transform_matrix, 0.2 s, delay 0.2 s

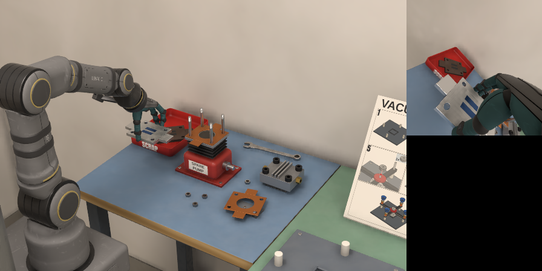R 444 48 967, 2 0 -100, 100 0 2, 70, tips 13 -1 105, 17 81 106, 3 81 105. Camera -676 -940 1847, 69 50 -52, 57 -82 -4
matrix: 0.003 1.000 0.017 0.444 1.000 -0.003 -0.002 0.048 -0.002 0.017 -1.000 0.967; gripper: 0.070; thumb: 0.013 -0.001 0.105; index: 0.017 0.081 0.106; middle: 0.003 0.081 0.105

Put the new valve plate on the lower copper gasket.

matrix: -0.001 1.000 0.017 0.507 1.000 0.001 -0.002 -0.016 -0.002 0.017 -1.000 1.022; gripper: 0.055; thumb: 0.015 0.043 0.098; index: 0.017 0.055 0.107; middle: 0.003 0.065 0.104
